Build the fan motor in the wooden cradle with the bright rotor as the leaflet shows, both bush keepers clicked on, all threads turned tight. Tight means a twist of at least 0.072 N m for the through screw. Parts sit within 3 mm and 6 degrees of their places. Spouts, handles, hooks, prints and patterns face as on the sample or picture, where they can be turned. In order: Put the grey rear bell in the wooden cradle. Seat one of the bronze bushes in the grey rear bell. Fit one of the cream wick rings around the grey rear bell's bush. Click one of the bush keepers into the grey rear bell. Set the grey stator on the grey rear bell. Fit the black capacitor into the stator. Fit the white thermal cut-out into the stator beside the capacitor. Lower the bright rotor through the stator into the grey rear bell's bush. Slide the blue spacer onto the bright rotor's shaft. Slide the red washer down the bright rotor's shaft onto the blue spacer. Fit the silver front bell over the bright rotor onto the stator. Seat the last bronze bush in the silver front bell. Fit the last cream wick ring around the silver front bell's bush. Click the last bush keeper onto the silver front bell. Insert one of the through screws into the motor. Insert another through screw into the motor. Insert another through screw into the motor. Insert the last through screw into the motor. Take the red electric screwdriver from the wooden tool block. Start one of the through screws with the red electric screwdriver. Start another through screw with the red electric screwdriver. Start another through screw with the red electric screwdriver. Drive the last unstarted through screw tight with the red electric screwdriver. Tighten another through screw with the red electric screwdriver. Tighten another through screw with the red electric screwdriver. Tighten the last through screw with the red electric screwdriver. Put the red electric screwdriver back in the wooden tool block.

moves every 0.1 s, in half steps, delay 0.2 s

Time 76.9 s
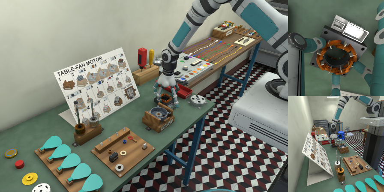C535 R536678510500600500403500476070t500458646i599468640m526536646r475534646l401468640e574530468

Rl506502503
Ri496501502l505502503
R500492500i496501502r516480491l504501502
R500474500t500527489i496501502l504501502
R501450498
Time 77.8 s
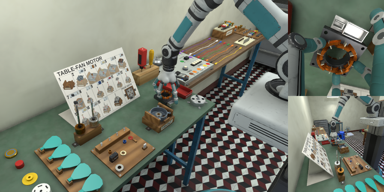C535 R535670509500600500403500476070t500458646i590471645m526536646r475535646l410470645e576524465

R480444420498496499500
R476454416498496499500m485479491l501501500
R474472410500496500500
R476488408499496502500
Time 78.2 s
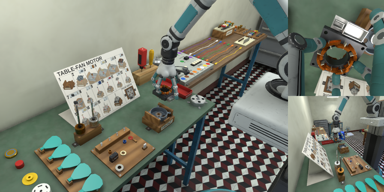C535 R531655495500600501403500474070t500458646i589471645m526535646r475535646l410470645e579511453

R480508413497496501500
R481522426
R490534454500498500500
R498534485
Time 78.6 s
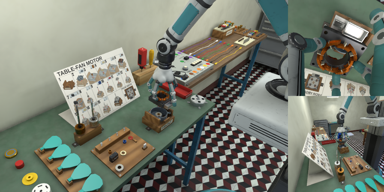C535 R526653476500600500404500471070t500458646i589471645m526535646r475535646l411471645e577507443

R503520499
hold
R503494502
hold
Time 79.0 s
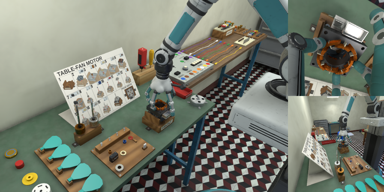C535 R524660470500600501404500470070t500458646i589471645m526535646r475535646l411471645e572511442

hold
Rm484480491
R502496501
R503500502
R505504503498500499500
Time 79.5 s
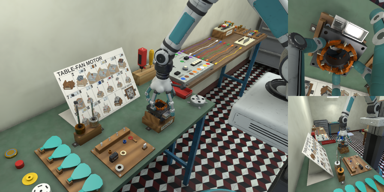C535 R524660470500600501405500470070t500458646i589471645m526535646r475535646l411471645e572511442

R503506502
R502504501
R503504499500502500500
R503504499500504500500
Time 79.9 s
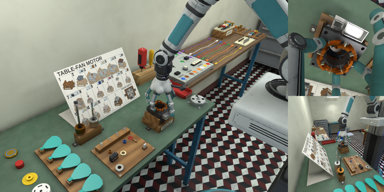C535 R524662470500600500405500470070t500458646i589471645m526536646r475535646l411471645e571513444

R503506499
R503504499
hold
hold
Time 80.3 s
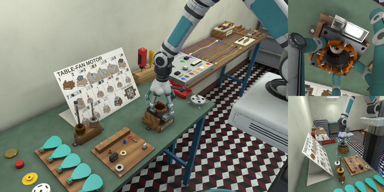C535 R524664470501600500404501472070t500458646i589471645m526535646r476535646l411471645e570514444

hold
R503500499t500523492m486483493r513483493
Rt500510498m494493498r506493498
Rt500499500m500500501r500500501
Rm500501500r500501500
Rm500501500r500501500
Rt500500499m500501499r500501499
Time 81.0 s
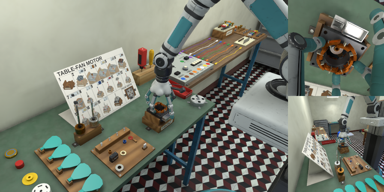C535 R524665470500600500404500472072t500456647i589471645m527536647r475535647l411471645e569514444

Rt500499500i502500499m501502500r499502500l498499499
Rt500496500i507498497m503504500r496505500l493498497
R503498499t500495500i513496492m503504500r496506500l488496493
Rt500496500i517494489m502502500r495506500l487496492
Ri515495489l487496491
Ri511496491l490496493
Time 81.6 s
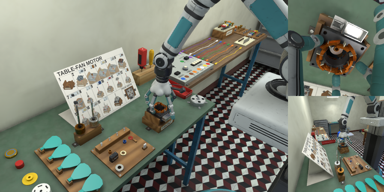C535 R524665470500600500404500472083t500451646i598468641m529540646r471540646l403469641e569514444

Ri506498494r501499500l492497494
Ri504499497l494498495
Rl496499496
R503496499t500501500m499500500l497499497
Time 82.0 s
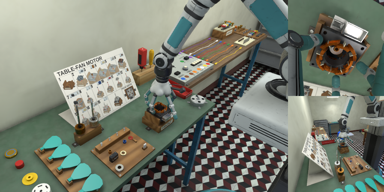C535 R524665470501600500404500472085t500450646i611464631m530540646r469542646l391465633e569514444

R499478497t500504500m497497500r502497500
R495458492t500508500m495494500r504494500
R476462467501492503500t500510500m494491500r506492500
R454480437500484500500t500511500m493491500r507491500
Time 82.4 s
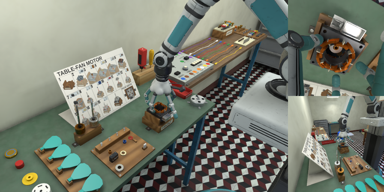C535 R524662470500600500404500472081t500452646i613464629m529539646r471540646l388464629e570513444

R439500419500478500500t500510500m494491500r507491500
R435510417500478500500t500504500m497496500r505493500
R435514417500478500500t500504500m497496500r502497500
R435514417499478502500t500501500m499499500
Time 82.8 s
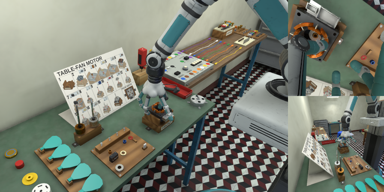C535 R513659456500600500408500460057t500465646i612464630m521529647r478530646l388464629e568512436

R435514417499480502500t500509497i498500502m495494498r503495498l502501502
R435514417499480502500t500501500i500500499m499499500r501499500l499500500
R435514417499478502500t500505499i499500500m497496499r502497499l501500501
R438514416499478502500t500496502i501500499m502502501r499501501l499499499
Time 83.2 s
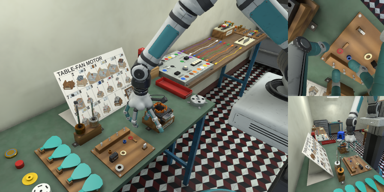C535 R498663438500600501415501447047t500470645i612464630m518526646r481527645l388464630e559517427

R438514416499480502500m501502501
R435514417500480500500t500497501i502499498l499500499
R436514420500478500500i504499496
R440512422499480502500
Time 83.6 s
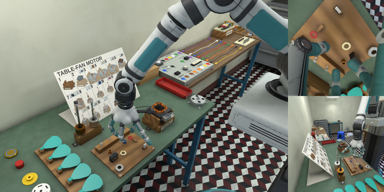C535 R484666420500600500425500434049t500467647i610464632m519526646r481526646l388463629e552525417

R452510436499484502500
R466506452499488502500
R481502473
R495498492499498502500
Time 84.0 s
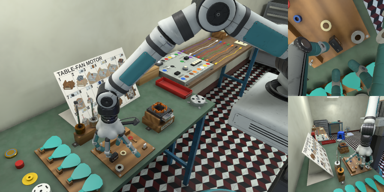C535 R472669405500600501435501424050t500467647i610464632m519527647r481527646l387464629e546535408

R502496501
hold
Rt500492500m497495500r504495501
Rt500484500m496494501
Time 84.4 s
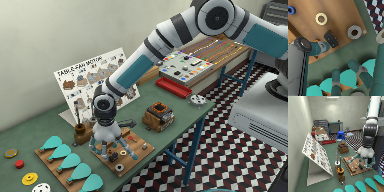C535 R470669403500600500436500423050t500467647i610464632m519527647r481527646l387464629e545537407

Rr504495501
Rm496495501r504495501
Rm495493499r504494500
Rr505493499
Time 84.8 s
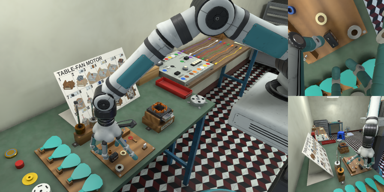C535 R470669403500600500436500423051t500453647i610464632m516522648r484522647l387464629e546537407

hold
hold
Rm499499500
hold
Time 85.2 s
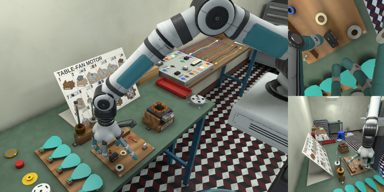C535 R470669403500600500436500423042t500451647i610464632m511516647r489516647l387464629e546537407

hold
R508516502
R511534504
R510542503
R506538501500502500500
R504530500
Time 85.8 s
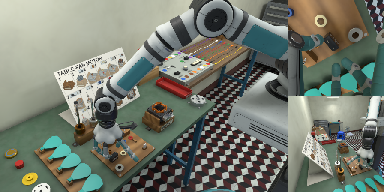C535 R471673403500600500436500423041t500451647i610464632m511515647r489515647l387464629e545539407

R504520500
hold
hold
hold
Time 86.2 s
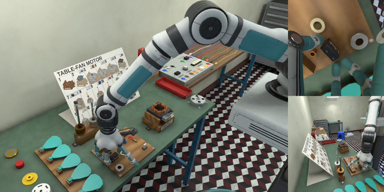C535 R472680403500600500435500424041t500451647i610464632m511515647r489515647l387464629e543544407

Rt500510500m496494500r504494500
hold
Rm496494500r504494500
Rm496494499r504495499
